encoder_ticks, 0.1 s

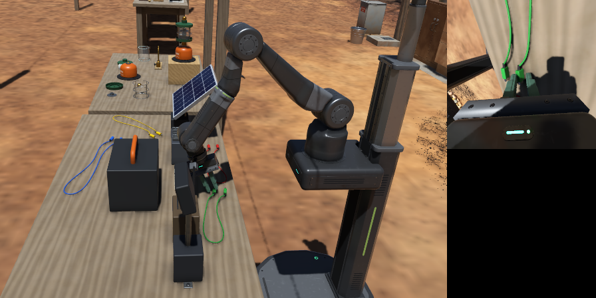R joints -11 62 84 9 56 102, 482 49 25, -39 5 -92, 91 -11 -40, 19. Torso joints 540. Base. Camera 642 1390 864, -13 -88 -45, -99 11 6
1918,2757,3007,2149,2683,3207,19,540,0,0,2048

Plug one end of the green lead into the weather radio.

1915,2757,3016,2149,2671,3209,19,540,0,0,2048
